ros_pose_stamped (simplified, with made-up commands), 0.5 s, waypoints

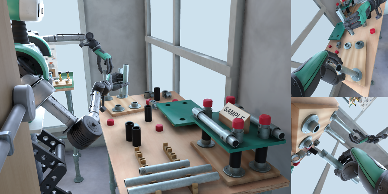R 479 191 182, 97 22 -1, -22 97 -1, 17, tips 15 30 124, 20 62 125, 4 62 125, -12 63 122, -27 59 109. L 409 443 195, -1 0 -100, -73 68 1, 28, tips 15 -25 124, 25 -68 125, 6 -69 125, -9 -41 58, -22 -40 52. Base. Camera 183 -1182 566, 27 91 -32, 96 -29 -3
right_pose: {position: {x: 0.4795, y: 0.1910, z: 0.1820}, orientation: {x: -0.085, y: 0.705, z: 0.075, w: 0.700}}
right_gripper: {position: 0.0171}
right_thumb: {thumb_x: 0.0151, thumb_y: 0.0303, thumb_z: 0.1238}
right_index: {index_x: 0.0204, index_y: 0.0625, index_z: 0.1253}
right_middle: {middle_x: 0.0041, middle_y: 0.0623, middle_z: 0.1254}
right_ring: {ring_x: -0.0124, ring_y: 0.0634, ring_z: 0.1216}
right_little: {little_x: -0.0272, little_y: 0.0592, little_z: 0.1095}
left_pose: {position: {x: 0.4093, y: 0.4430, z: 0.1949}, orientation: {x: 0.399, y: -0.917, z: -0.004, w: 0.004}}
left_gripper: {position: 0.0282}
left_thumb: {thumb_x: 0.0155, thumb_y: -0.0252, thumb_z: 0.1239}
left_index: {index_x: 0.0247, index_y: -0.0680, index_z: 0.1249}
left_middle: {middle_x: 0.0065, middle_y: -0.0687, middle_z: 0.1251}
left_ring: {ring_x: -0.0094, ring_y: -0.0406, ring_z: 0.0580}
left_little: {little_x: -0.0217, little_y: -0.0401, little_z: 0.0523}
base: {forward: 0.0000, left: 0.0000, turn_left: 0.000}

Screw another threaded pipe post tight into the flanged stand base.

right_pose: {position: {x: 0.4796, y: 0.1907, z: 0.1823}, orientation: {x: -0.085, y: 0.706, z: 0.075, w: 0.699}}
right_gripper: {position: 0.0020}
right_thumb: {thumb_x: 0.0121, thumb_y: 0.0558, thumb_z: 0.1146}
right_index: {index_x: 0.0198, index_y: 0.0477, index_z: 0.1194}
right_middle: {middle_x: 0.0047, middle_y: 0.0534, middle_z: 0.1217}
right_ring: {ring_x: -0.0119, ring_y: 0.0612, ring_z: 0.1212}
right_little: {little_x: -0.0266, little_y: 0.0573, little_z: 0.1083}
left_pose: {position: {x: 0.4088, y: 0.4404, z: 0.1947}, orientation: {x: 0.752, y: -0.659, z: -0.006, w: 0.001}}
left_gripper: {position: 0.0315}
left_thumb: {thumb_x: 0.0154, thumb_y: -0.0233, thumb_z: 0.1238}
left_index: {index_x: 0.0237, index_y: -0.0700, index_z: 0.1249}
left_middle: {middle_x: 0.0065, middle_y: -0.0700, middle_z: 0.1251}
left_ring: {ring_x: -0.0103, ring_y: -0.0402, ring_z: 0.0641}
left_little: {little_x: -0.0207, little_y: -0.0390, little_z: 0.0576}
base: {forward: -0.0001, left: 0.0000, turn_left: 0.000}
